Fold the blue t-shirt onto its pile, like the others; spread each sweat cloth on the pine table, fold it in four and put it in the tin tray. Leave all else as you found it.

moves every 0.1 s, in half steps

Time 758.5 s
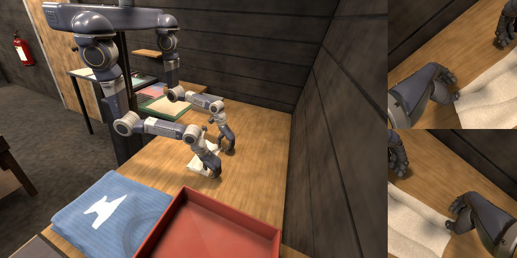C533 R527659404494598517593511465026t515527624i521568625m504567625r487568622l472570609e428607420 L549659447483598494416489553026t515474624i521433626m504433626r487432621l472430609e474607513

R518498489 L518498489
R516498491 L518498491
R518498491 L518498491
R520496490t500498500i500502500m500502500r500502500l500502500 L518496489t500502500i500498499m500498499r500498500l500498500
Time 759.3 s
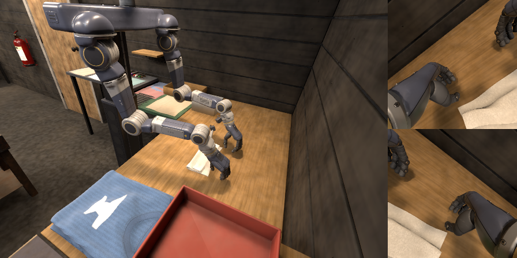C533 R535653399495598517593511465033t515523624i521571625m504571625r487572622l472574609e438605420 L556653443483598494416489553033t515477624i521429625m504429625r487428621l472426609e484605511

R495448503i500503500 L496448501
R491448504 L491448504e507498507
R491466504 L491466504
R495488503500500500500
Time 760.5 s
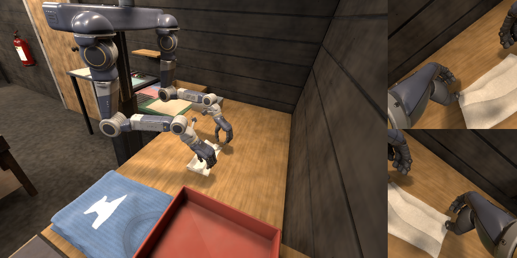C533 R520647407509599511594496465029t515526624i521570625m504570625r487567622l472569609e414608419 L545647449496599487416504554028t515474624i521432625m504431625r487433621l472431609e461608514

R433512532491500482500t500503500m500495500l501496500 L448514527489500482500t500497500i500504500m500504500r500504500l500504500
R435512532491500482500t499502501i500497501m500496501 L450514525491500484500t500497500i500504500m500504500r500503500
R446510528495500485500i500496500m500496500 L457510524492500486500t500497500i500504500m500504500
R461510521496500489500t500501500i500499500m500499500 L468510518494500489500t500499500i499500500m500500501
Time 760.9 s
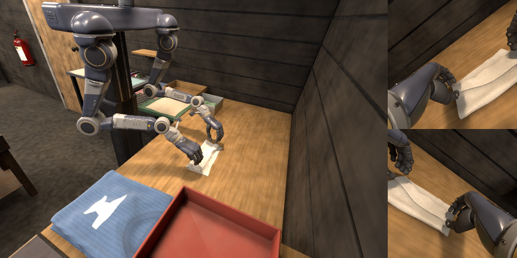C533 R506650414523597505592480466019t515530625i521564625m504563626r487563622l473565609e393604414 L534650455510597479418520553019t515471624i521437625m504437625r487437621l472435609e439603512

R480522510t501507498i500495499m500497499e476490489 L482522511t500493498i500503499m500501499
R493532505t500501500i500499500m500499500 L495532503t500499500i500501500m500501500
R500524502 L502522500t500493498i500504499m500502499
L500506500t501489497i500506499m500503499
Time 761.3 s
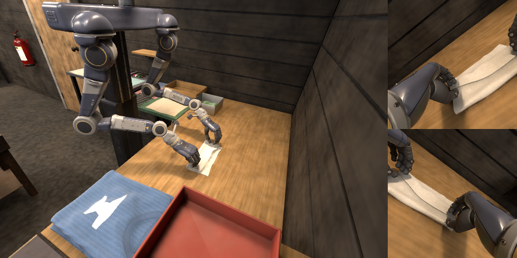C533 R505655414524597504592479466016t515531624i521562625m504562625r487563622l473565609e390603413 L533655455511597479418521553012t515465623i521439624m504438625r487437621l472435609e436602513

Lt500500501i500499500m500499500
Lt500498500i500501500m500501500
Lt499508502i500496501m500499501
Li500498501
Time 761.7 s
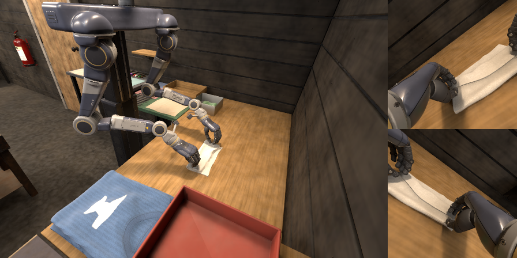C533 R505655414524597504592479466016t515531625i521562625m504562625r487563622l473565609e391603413 L532655455511597479418521553011t515465623i521439625m504438625r487437621l472435609e436602513

R502506498 L502506498
R507516497 L507516497t500502501
R507520495 L507520497
R504516499 L504516499
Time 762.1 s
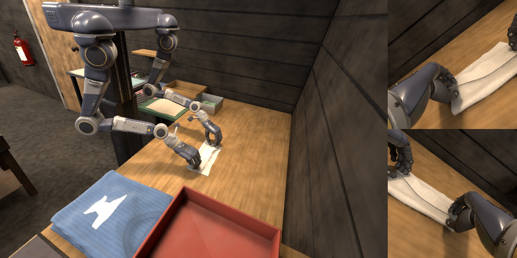C533 R506658414524597504592479466016t515531624i521562625m504562625r487563622l473565609e392603413 L534658455511597479418521553016t515469624i521438625m504438625r487437621l472435609e438603513

R500510500 L500510500
R496510501 L498508502
R498506500t500495500i500503500m500503500r500503500l500502500 L498506500t500502500i500498500m500498500r500498500l501498500
R500504498501500504500t499494500 L500504498503500505500t500503500m500497500
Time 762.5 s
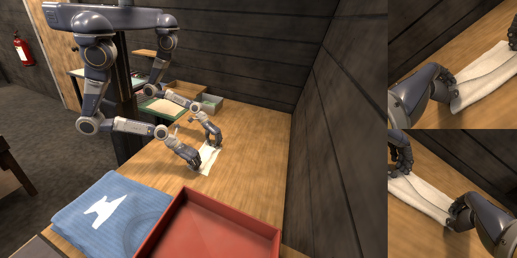C533 R506659414524597504592479466015t516533624i521563625m504563625r487563622l473565609e393603413 L534659455511597479418521553016t515469624i521437625m504437625r487437621l472435609e439603513

R502502498502500509500t499490501i500505500m500506500r500505500l500505500 L502502498t500506500i500496500m500495501r500497500l500496500
R504502499503500507500t499490501m500506500 L502502498503500505500t500506500m500495501
R506502499503500507500t499487501i500505500m500509500r500505500l500505500 L502502498503500505500t500508500i500496500m500493501r500496500l500496500
R504502499503500507500t499488500m500508500 L502502498503500505500t500508500
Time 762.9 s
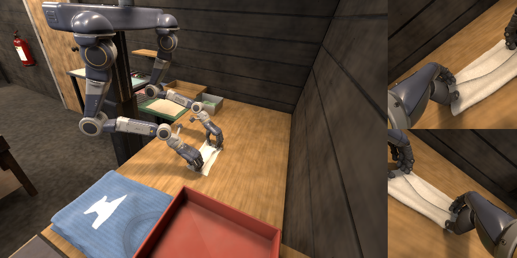C533 R508659413518598506592485465029t515526624i521569625m504570625r487569622l473571609e396604414 L535660454507598481417516554025t515473624i521433625m504433625r487432621l472430609e441604513

R504502499t499486500i500505500m500509500r500505500l500505500 L502502498t500510500i500496500m500492500r500496500l500497500
R502502498501500504500t499487500m499507500 L502502498501500504500t500509501
R502502498501500504500t499486500i500505500m499508500r500507500l500505500 L502502498503500505500t500510501i500496500m500491501r500496500l500496500
R504502499501500504500t499488500 L502502498m500493501l500497500
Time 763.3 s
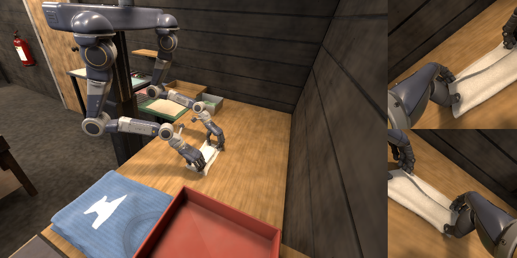C533 R509659413516599507593488465046t515515623i521574625m503579624r487576622l473577609e398605414 L536659454505598483417513554038t515480624i521428625m504426625r487428621l472426609e444605513

R504502499t499488500i500505500m500507500r500506500l500505500 L500502498502500502500t500509501i500497500m500492501r500496500l500496500
R502502498502500502500m500505501r500503500 L500502498502500502500t500508500i500498500
R502502498t499490500i500506500m501503501r500504500l500505500 L502502498502500502500t500509500i500496500m500495500r500497500l500496500
R502502498500500502500i500505500m501498500 L502502498502500502500i500497500m500501500
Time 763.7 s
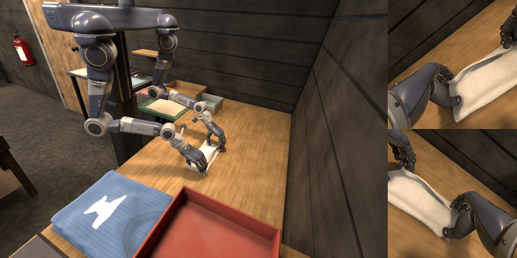C533 R510659412514599508593490465058t515508624i521578625m504585625r487580622l473581609e400606415 L537659453503599484417512554048t516485624i521425625m504419625r487425621l472423609e446605513

R502502498500500502500t499491500i500508500m501500500r500505500l500505500 Lt500507500i500496500r500496500l500496500
R502502498500500502500t499494500i500507500r500503500 L500502500502500502500
R502502498500500502500t499493500i500508500m500504500r500505500 L502502498t499506500i500497500m500499500r500496500l500497500
R502502498502500502500i500503500 L502502498l500498500
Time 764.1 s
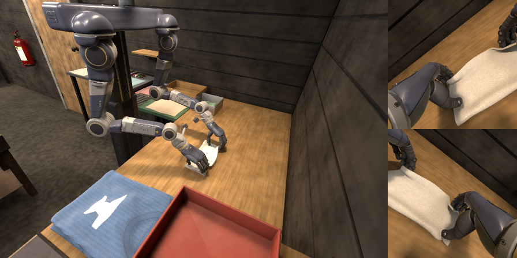C533 R511659412512599508593492465071t515502624i521589625m504586625r487586622l473586609e402606415 L537660452502599485416510554055t516491624i521421625m504420625r487420621l472418609e448606513

R504502499t499493500i500502500m500505500r500505500l500503500 L502502498t499505500i500496500m500497500r500497500l500496500
R504502499t499495500 L502502498502500502500i500497500
R502502498t499494499i500503500m500505500r500505500l500505499 Lt498505500i500496500m500496500r500496500l500497500
R502502498500500502500t499496499l500505498 L500502498t498503500l500498500
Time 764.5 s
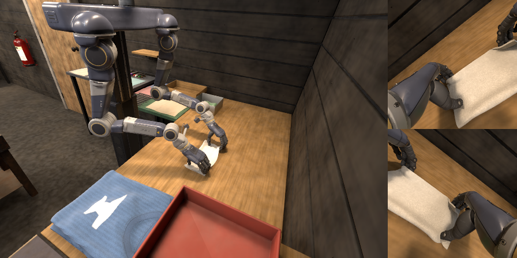C533 R513660411511599509593493464079t515497624i521591625m504591625r487591622l472591608e404606416 L538660452501599485416508554062t516494624i521417625m504417625r487416621l472414609e449606513

R504502499t498495499i500505500m500505500r500505500l500506498 L502502498500500500500t498505500i500496500m500496500r500496500l500497500
R504500499 L502502498t498503500
R505500497t498495500i500505500m500505500r500505500l499506497 L502500498500500500500t498504500i500496500m500496500r500496500l501497500
R505500497500498500500t499497500 L502502498
